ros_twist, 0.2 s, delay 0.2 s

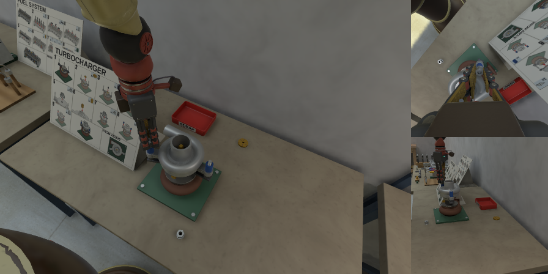R 460 -176 214, 0 -1 -100, 90 44 0, 18. Base. Camera 115 -308 672, 63 -4 -78, 5 -99 9

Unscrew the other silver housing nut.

twist: {linear: {x: 0.000, y: 0.004, z: 0.001}, angular: {x: -0.01, y: 0.00, z: 0.04}}
gripper: {position: 0.028}
cmd_vel: {linear: {x: 0.000, y: 0.000}, angular: {z: 0.00}}
